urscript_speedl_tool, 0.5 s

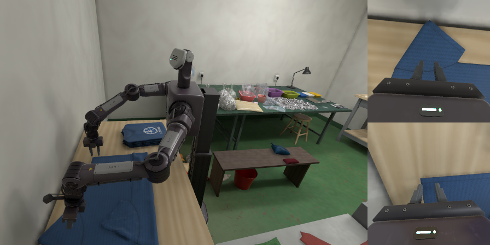R -513 809 999, 0 100 0, 97 0 26, 31. L -405 778 501, -24 97 -6, -25 0 97, 27. Base. Camera 852, 4 46 89, 100 -9 0

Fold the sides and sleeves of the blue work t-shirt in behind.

speedl(in_tool([0.001, 0.000, 0.017, 0.00, 0.00, 0.00]), a=5) # right
rq_move(182) # right
speedl(in_tool([0.093, -0.001, 0.051, 0.00, 0.12, 0.00]), a=5) # left
rq_move(191) # left
set_base([0.000, 0.000, 0.000])
